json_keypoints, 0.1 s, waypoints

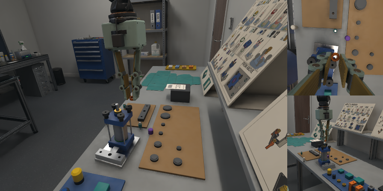R 698 184 1009, 1 -6 -100, 91 -42 4, 21. Camera 707 -368 1248, 6 91 -42, 99 -9 -5
{"arm": {"points": [696.1, 192.0, 1128.9, 679.3, 192.9, 1008.3, 716.4, 175.6, 1010.0]}}

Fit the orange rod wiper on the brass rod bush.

{"arm": {"points": [662.0, 173.0, 1160.9, 641.3, 162.0, 1042.1, 669.3, 148.2, 1042.7]}}
